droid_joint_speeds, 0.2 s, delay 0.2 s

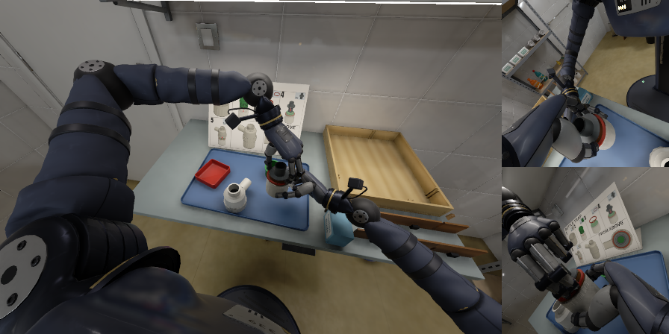R joints 44 33 -66 109 -93 22 -132, 434 103 122, -41 88 -24, 90 43 0, 61, tips 14 8 125, 23 83 125, 6 84 125, -10 42 56, -22 42 50. L joints 108 48 -105 109 130 -61 -53, 431 108 175, -1 1 -100, 23 97 1, 51, tips 15 -14 124, 24 -78 125, 6 -80 125, -10 -40 59, -21 -40 53. Torso joints 623. Camera 121 37 534, 60 31 -74, 46 -89 0

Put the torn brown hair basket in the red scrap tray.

[-0.01, 0.00, 0.00, -0.01, 0.01, 0.00, -0.02, 0.52, 0.000, 0.000, 0.000, 0.000, 0.000, 0.000, 0.000, 0.000, 0.000, 0.000, 0.000, 0.000, 0.000, 0.000, 0.000, 0.16, -0.02, 0.12, -0.06, 0.13, -0.19, 0.09, 0.63, 0.000, 0.000, 0.000, 0.000, 0.000, 0.000, 0.000, 0.000, 0.000, 0.001, -0.003, -0.007, -0.001, -0.004, -0.006, 0.004]
